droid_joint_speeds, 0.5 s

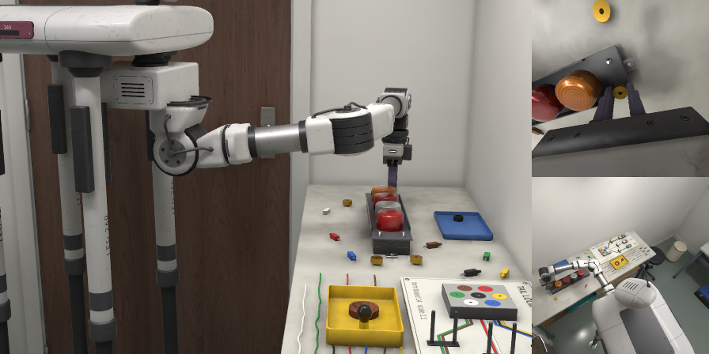R joints -3 97 -88 86 -83 93 -96, 631 412 915, 0 -1 -100, -10 99 -1, 23. Torso joints 594. Base. Camera 906 -1405 1389, -31 92 -24, 95 32 0

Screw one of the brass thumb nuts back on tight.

[0.00, 0.05, -0.05, -0.01, 0.06, -0.04, 2.21, 1.00, -0.001, 0.000, 0.000, 0.000]
